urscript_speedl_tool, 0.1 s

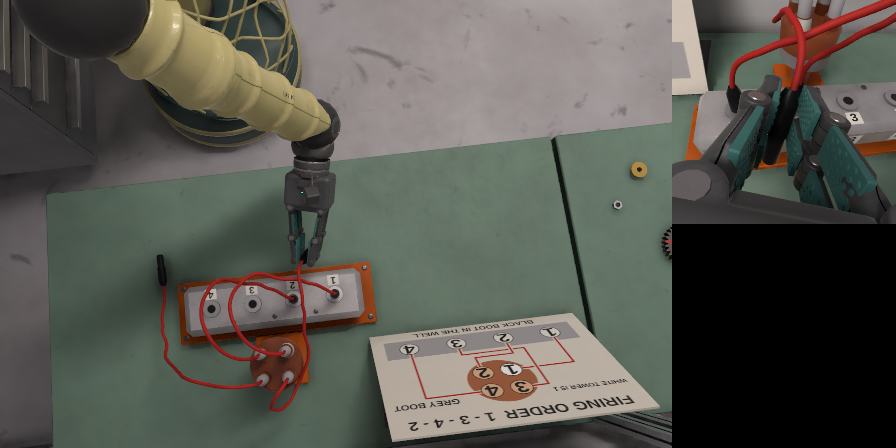R -52 1017 132, -8 46 -88, -97 16 17, 17. Camera 1175, 0 98 18, 100 0 0

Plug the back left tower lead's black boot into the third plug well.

speedl(in_tool([0.038, 0.135, 0.067, 0.36, 0.57, -0.34]), a=5)
rq_move(255)
